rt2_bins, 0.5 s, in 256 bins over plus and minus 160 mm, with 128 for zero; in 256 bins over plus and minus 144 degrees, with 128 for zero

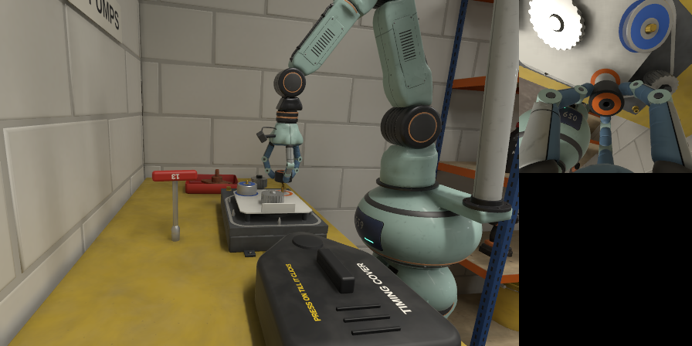R 330 -34 988, -2 -4 -100, 1 -100 4, 42, tips 0 -27 145, 25 15 145, -26 15 146. Base. Camera 547 748 1161, -18 -96 -21, -98 17 5

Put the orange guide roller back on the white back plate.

0 128 128 124 128 128 128 206 128 128 128 128 128 128 128 128 128 128 128 128
